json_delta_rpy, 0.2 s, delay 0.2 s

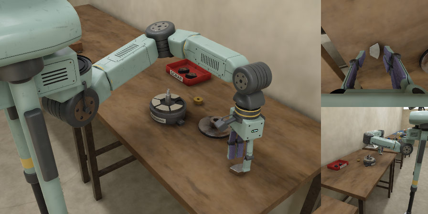R 567 -310 809, -2 -7 -100, 33 94 -7, 48. Base. Camera 6 -694 1404, 50 67 -55, 81 -59 0

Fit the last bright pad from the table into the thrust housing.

{"arm": {"position": {"x": 0.0, "y": -0.3, "z": -6.6}}}
